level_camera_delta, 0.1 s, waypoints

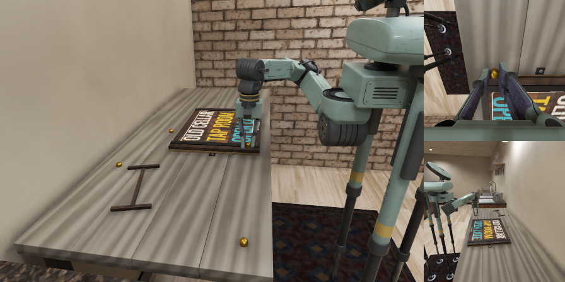R 110 406 851, -1 100 -1, -98 -1 19, 18. Base. Camera 479, -2 42 91, 100 4 0

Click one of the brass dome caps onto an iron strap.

R516499529500501498496 B500500500
